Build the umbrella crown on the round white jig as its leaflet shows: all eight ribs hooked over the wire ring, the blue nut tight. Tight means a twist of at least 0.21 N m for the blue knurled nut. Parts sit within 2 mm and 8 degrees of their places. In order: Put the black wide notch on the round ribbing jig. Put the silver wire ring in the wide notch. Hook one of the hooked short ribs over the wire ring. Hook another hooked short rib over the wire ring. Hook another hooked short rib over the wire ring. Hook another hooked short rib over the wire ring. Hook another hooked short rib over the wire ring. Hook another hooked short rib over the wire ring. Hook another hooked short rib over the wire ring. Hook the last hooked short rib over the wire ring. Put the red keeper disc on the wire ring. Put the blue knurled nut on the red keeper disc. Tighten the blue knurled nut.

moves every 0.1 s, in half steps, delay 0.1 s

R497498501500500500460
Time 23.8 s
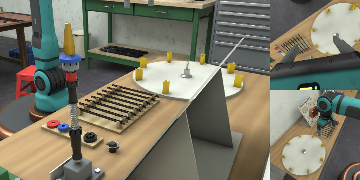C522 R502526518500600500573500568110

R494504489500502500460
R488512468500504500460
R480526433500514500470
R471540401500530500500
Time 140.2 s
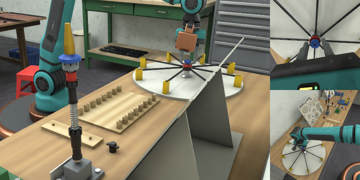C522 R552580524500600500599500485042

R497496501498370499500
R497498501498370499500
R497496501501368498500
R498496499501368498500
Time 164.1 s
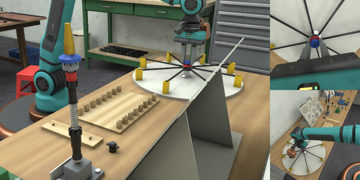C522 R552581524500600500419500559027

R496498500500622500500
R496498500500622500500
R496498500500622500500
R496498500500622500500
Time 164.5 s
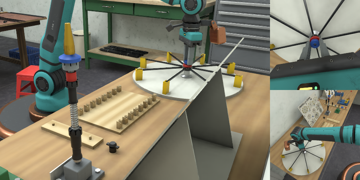C522 R552581524500600500484500599027

R496498500500622500500
R496498500500622500500
R496498500500622500500
R496498500500622500500
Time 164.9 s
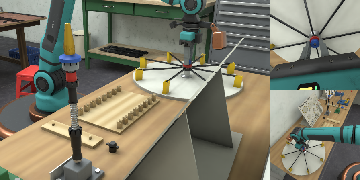C522 R552581524500600500558500581027

R496498500500622500500
R496498500500622500500
R497498501500622500500
R497498501500616500500
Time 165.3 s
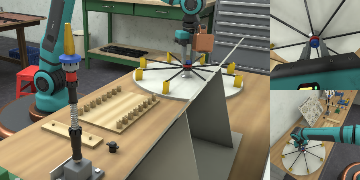C522 R552581524500600499599500517027

R497498501500604500500
R496498500500586500500
R496498500502568501500
R496498500502544501500
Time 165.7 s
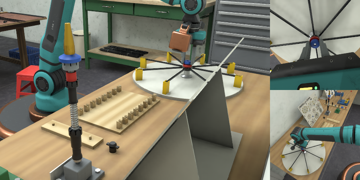C522 R552581524500600499588500452027

R496498500500524500500
hold
hold
hold
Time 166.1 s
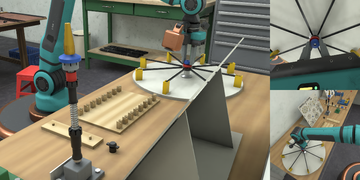C522 R552581524500600500577500436027

R496498500500500500518
hold
hold
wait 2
R498496499
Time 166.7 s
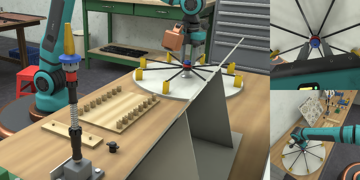C522 R552581524500600500577500436045

R500486500500500500535
R500470500
R497442501
R496412500
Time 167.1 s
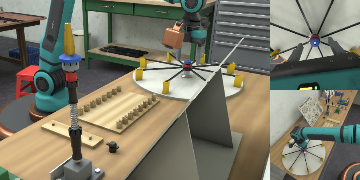C522 R552578524500600500577500436080

R497394501
R498392499
R498410499
R498434499
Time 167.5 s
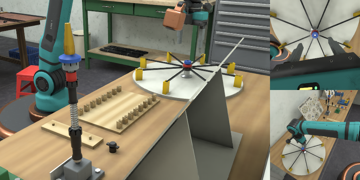C522 R552560524500600499577500436080

R497458501
hold
hold
hold
